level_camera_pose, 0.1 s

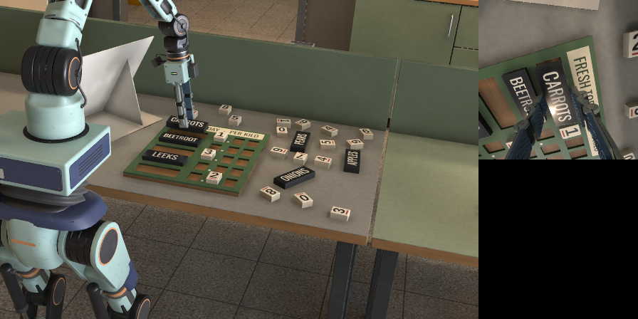R -114 782 1827, 15 99 -2, 26 -2 96, 43. Base. Camera 850, 3 45 89, 100 -6 0
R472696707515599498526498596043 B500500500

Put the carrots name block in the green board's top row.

R471696707515599498526498596033
